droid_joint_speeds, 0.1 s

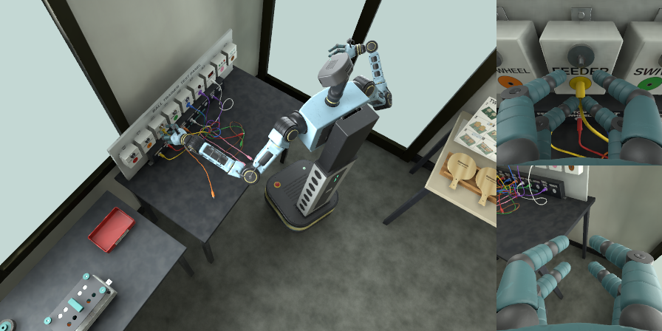R joints -19 39 48 118 105 -84 40, 400 -359 255, 58 70 -41, 77 -64 0, 22, tips 19 -19 131, 19 19 131, -19 19 131, -19 -19 131. L joints -17 45 45 93 55 -40 81, 471 680 210, 86 35 -37, 38 -92 0, 29, tips 19 22 131, 19 -22 131, -19 -7 130, -19 10 131. Torso joints 664. Base. Camera -543 888 1731, 37 -27 -89, -55 -83 3

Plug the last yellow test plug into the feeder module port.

[0.00, 0.00, 0.01, 0.00, 0.00, -0.01, -0.01, 0.80, 0.000, 0.000, 0.000, 0.000, 0.000, 0.000, 0.000, 0.000, 0.000, 0.000, 0.000, 0.000, -0.19, -0.17, 0.25, 0.34, -0.14, -0.14, 0.14, 0.74, 0.000, 0.000, 0.000, 0.000, 0.000, 0.000, 0.000, -0.062, 0.033, 0.000, 0.000, 0.000, 0.000, 0.000, 0.000, 0.00]
